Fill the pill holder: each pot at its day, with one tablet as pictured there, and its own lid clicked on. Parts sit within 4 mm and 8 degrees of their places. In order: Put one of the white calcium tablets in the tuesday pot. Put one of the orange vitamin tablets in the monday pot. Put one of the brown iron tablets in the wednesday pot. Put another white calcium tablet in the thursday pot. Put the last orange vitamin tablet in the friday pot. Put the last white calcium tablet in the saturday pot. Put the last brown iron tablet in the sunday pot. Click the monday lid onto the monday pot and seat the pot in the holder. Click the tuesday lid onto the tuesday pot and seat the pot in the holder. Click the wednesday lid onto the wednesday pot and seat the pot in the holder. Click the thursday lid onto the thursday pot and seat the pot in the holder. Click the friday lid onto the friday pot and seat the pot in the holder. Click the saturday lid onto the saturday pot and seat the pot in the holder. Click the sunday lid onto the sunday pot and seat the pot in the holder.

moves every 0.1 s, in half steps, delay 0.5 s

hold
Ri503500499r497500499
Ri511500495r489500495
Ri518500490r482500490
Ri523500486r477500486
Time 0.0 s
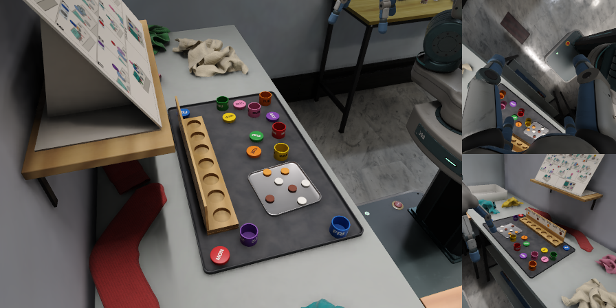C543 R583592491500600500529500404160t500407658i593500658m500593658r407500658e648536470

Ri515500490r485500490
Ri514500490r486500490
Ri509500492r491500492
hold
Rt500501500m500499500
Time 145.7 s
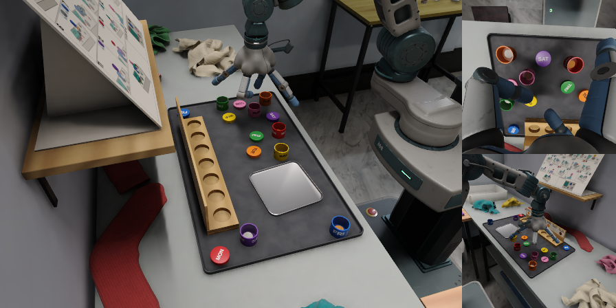C543 R506637457500600500455500411031t500475627i624500638m500525627r376500638e573545463

Rt500464529m500541531
Rt500444525m500556526
Rt500451511i500500499m500549513
hold
Rt500487498m500517498
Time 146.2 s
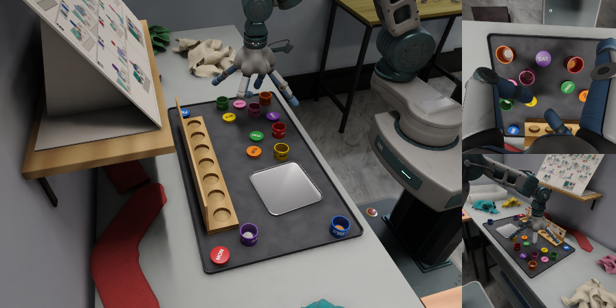C543 R506638458500600500454500411032t500474628i624500638m500525628r376500638e573545463

hold
hold
R500484491t500512500m500489500
R500470478t500512500m500488500
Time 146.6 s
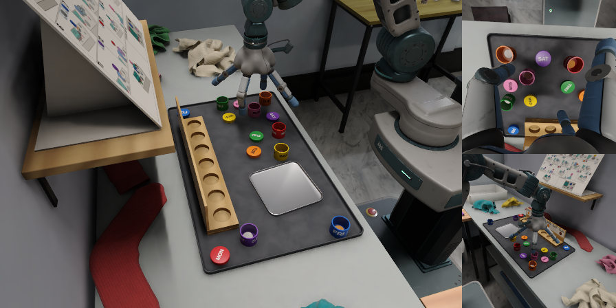C543 R506638458500600500454500411138t500420660i624500638m500577660r376500638e573545463

R500468446t500510499m500489499
R499474417t500510499m500490499
R498484396t500511500m500489500
R496492391t500512500m500488500
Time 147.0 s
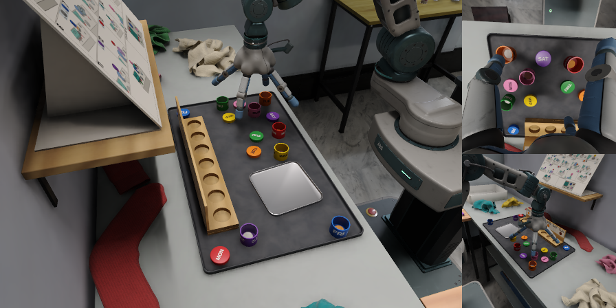C543 R506638458500600500454500411160t500407658i624500638m500593658r376500638e573545463

R494498390t500512500m500488500
R490500388t500512500m500489500e473510455
R488500389t500512500m500489500e469516454
R487500391t500512500m500488500
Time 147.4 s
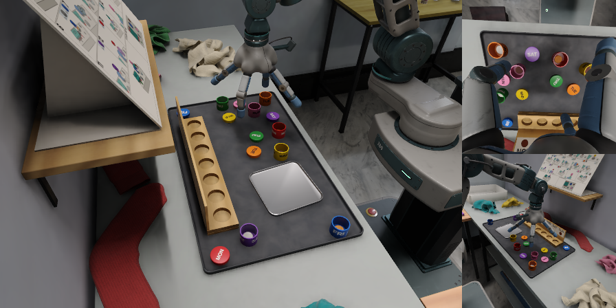C543 R506632447500600500454500411139t500421657i624500638m500580658r376500638e574543459

R485500390t500512500m500488500
R481500390t500512500m500488500
R480500392499502502500t500512500m500488500
R478500391t500512500m500488500
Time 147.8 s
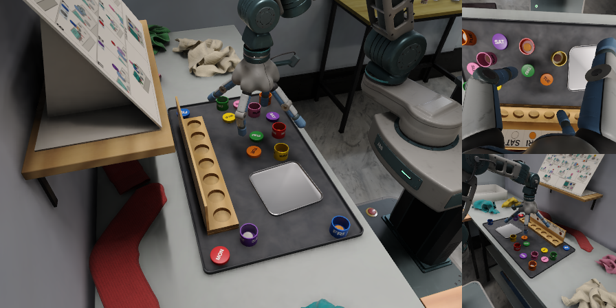C543 R505631424500600500454501411110t500437657i624500638m500566658r376500638e569544450

R475500392t500511500m500487500
R473500393t500505500m500488500
R470502394t500504500m500494500
R467502395t500501500e455542420
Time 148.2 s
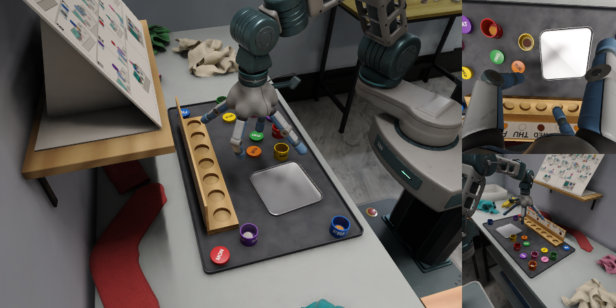C543 R502630400500600500454501411081t500452658i624500638m500552658r376500638e561547438

R465508396500502500500t500506499i499500501m500494498r501500501
R465516400t500501500i500500499m500499500r500500499
R466534405i500500499m500498500
R470548421i501500499r499500499
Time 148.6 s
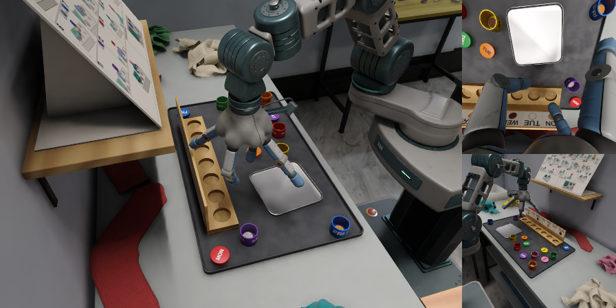C543 R497630377500600500453500412053t500465658i624500638m500537658r376500638e552552422

R478554449
R487548476r500500501
R496532494
R498516499
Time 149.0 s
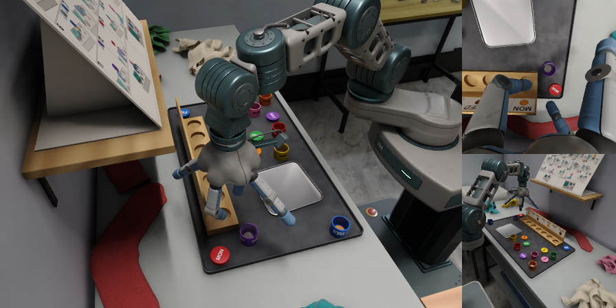C543 R490632355501600501453501412044t500469657i623500639m500532657r377500639e542561404

R500506500
hold
Rr500500499
hold
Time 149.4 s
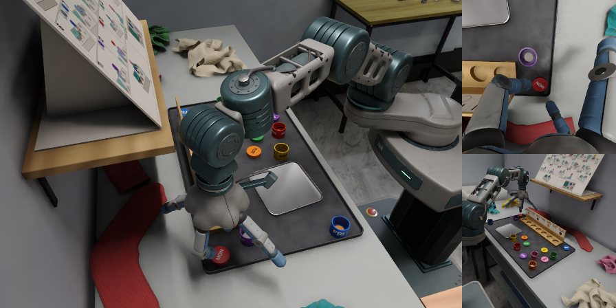C543 R485642343501600501453501412046t500468658i625500637m500532657r376500638e537570392

hold
R500512500
R502526501
R502534501
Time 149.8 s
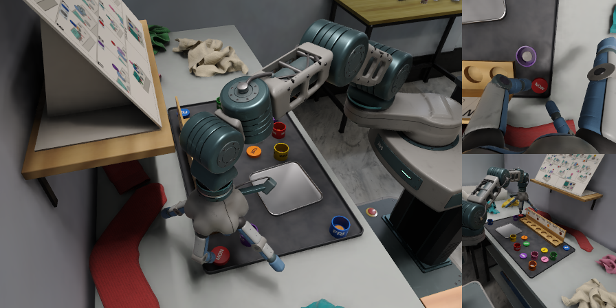C543 R485645343500600500453500412046t500468658i625500638m500532657r376500639e536571392

R500534500
R500526500
R500514500
R502504501
R503500504
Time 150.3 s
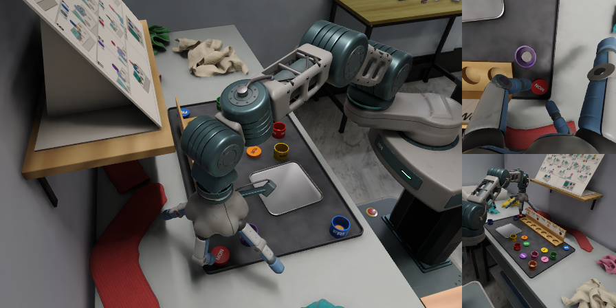C543 R485647343500600500453500412046t500468658i625500638m500532657r376500638e536571392

R506500510e506500514
R510500516
R509500518
R507504512
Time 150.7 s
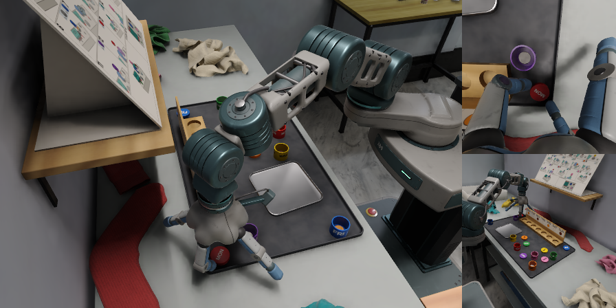C543 R485653343500600500453500412046t500468658i625500638m500532657r376500638e536573392

R504510506
R501512503
hold
R500502500
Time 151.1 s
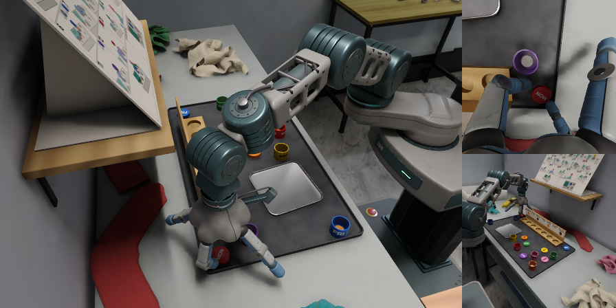C543 R486653345500600500453500412046t500468658i625500638m500532657r376500638e537573394

R500500500
hold
hold
R500500500t500505500m500495500
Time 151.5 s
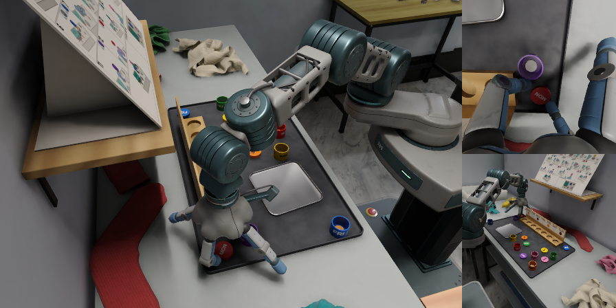C543 R487654347500600500453500412046t500468658i625500638m500532657r376500638e537572396

R500502500
Rt500505500m500495500
Rt500505500m500495500
Rt500501500m500499500
R500498500t500509496i497500503m500485494r501500501
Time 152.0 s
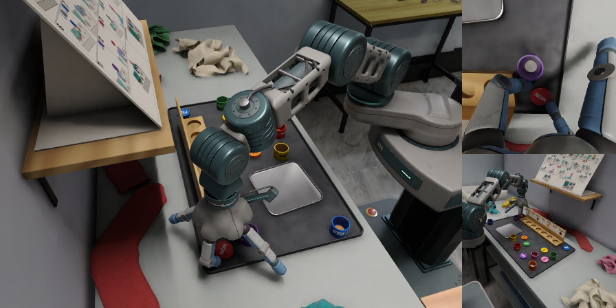C543 R487655347500600500453500412046t500468658i625500638m500532657r376500638e537572396

R500486500t500518491i493500506m500472485r505500504
R500470500t500524487m500464478r507500506
R500446500i493500506r507500506
R501428503i493500505m500464478r507500505
R505408512i493500505r507500505
